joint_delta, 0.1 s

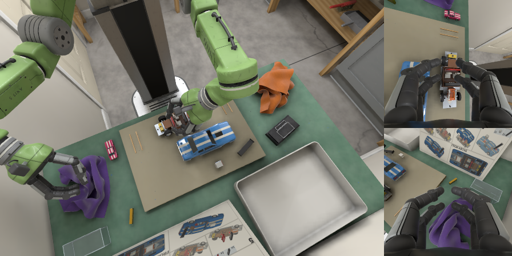R joints 35 -26 85 49 78 -106 60, 554 -313 150, 61 43 -67, 57 -82 0, 13, tips 18 -14 147, 18 14 146, -18 14 146, -18 -15 146. L joints -8 -7 86 22 86 -133 71, 484 -8 118, -20 -56 -81, -97 -2 25, 28, tips 18 22 146, 18 -22 147, -18 -22 146, -18 22 146. Torso joints 743. Base. Camera 709 -37 643, -33 11 -94, 40 91 -3

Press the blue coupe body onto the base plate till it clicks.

R500501500500500500500501t500501500i500500500m500500500r500500500 L498533476512440495481507t500505500i500494500m500494500r500506500 B500500500
